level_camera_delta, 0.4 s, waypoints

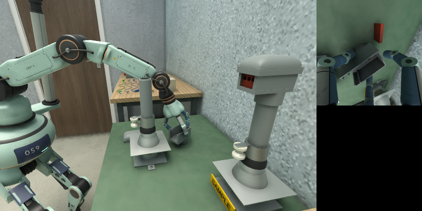R 101 349 608, 37 93 -1, 89 -36 -27, 77, tips 0 -47 147, 40 23 147, -40 23 147. Base. Camera 418, -1 35 94, 100 2 0

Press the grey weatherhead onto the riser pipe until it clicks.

R499505500500500500499t500501500i500500500m501500500
